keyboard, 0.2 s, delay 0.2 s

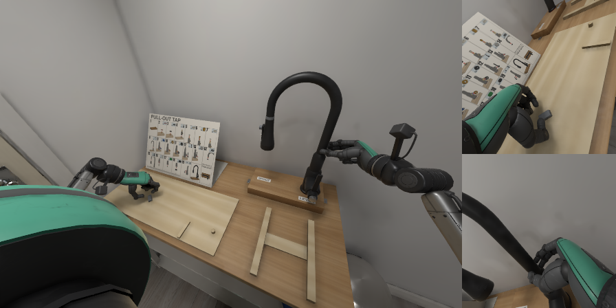R 298 306 417, -68 40 61, 67 -1 75, 18, tips 22 29 124, 23 63 125, 6 61 124, -10 41 61, -22 40 55. L -385 515 433, 1 100 0, -87 1 -50, 14, tips 17 -26 107, 17 -68 108, 6 -44 74, -10 -40 66, -22 -39 60. Base. Head 32 31. Camera 1338, -3 59 81, 100 5 0

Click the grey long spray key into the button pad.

R> x15 L> f11 j1
